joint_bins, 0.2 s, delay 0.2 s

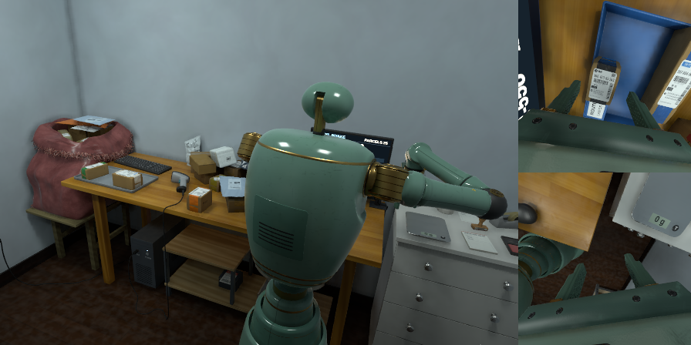R joints 78 62 -61 128 135 -130 64, 394 -269 228, 0 0 -100, 72 -70 0, 67. L joints 69 12 -54 67 89 -122 5, 603 117 109, 8 2 -100, -97 -21 -8, 80. Torso joints 289. Base. Camera -898 -396 786, 79 49 -37, 55 -84 6

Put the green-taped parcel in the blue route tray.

128 128 128 128 128 128 127 156 129 155 121 168 162 113 175 186 128 128 128 128
